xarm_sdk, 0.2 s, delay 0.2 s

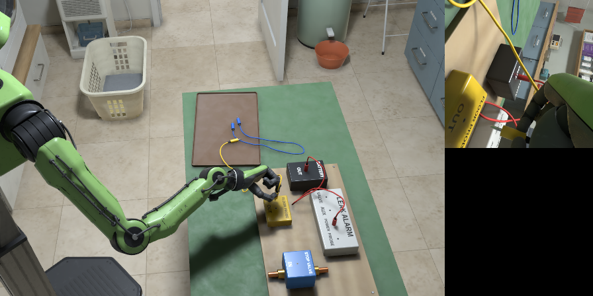R 560 -549 109, 31 -84 -45, 93 36 -2, 0, tips 18 35 106, 19 56 108, 7 45 62, -10 44 56. Base. Camera -221 -1171 1336, 47 52 -72, 72 -69 -3
arm.set_servo_cartesian([560.3, -548.6, 109.3, -177.5, 63.0, 113.2])
arm.set_gripper_position(4)
arm.move_thumb(17.6, 35.2, 106.2)
arm.move_index(18.6, 55.9, 108.3)
arm.move_middle(6.7, 45.5, 62.3)
arm.move_ring(-10.0, 43.5, 55.7)
base.move(0.0, 0.0, 0.0)

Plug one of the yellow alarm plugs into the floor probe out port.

arm.set_servo_cartesian([559.5, -551.1, 94.9, -177.1, 62.7, 114.0])
arm.set_gripper_position(2)
arm.move_thumb(19.2, 45.7, 100.2)
arm.move_index(20.5, 45.4, 102.2)
arm.move_middle(6.8, 45.5, 62.4)
arm.move_ring(-10.0, 43.5, 55.8)
